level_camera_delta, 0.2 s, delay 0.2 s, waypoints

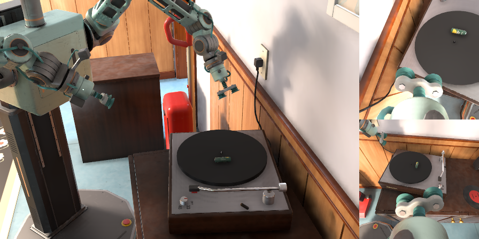R -209 520 955, 80 60 10, 32 -27 -91, 40. L 143 650 1212, 39 78 -49, -92 33 -20, 40. Camera 864, -2 52 85, 100 4 0

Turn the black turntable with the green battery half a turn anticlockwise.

R500500500 L530560430523514491500
